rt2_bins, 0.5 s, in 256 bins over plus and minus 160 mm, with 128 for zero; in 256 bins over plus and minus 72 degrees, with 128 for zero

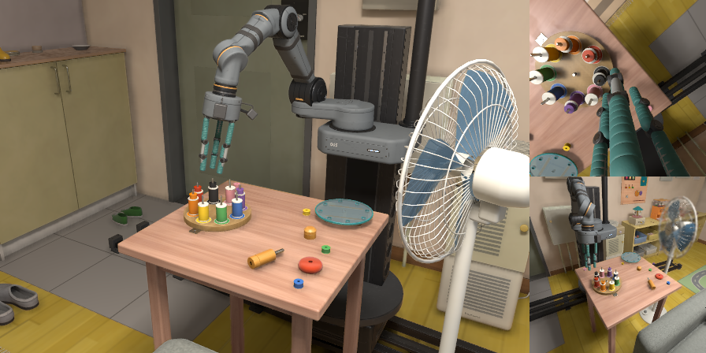R 537 -236 108, 19 -11 -98, -1 -99 11, 38. Base. Camera 1534 492 550, -81 -46 -36, -49 87 0

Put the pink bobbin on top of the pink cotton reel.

0 50 129 93 136 143 129 179 128 128 128
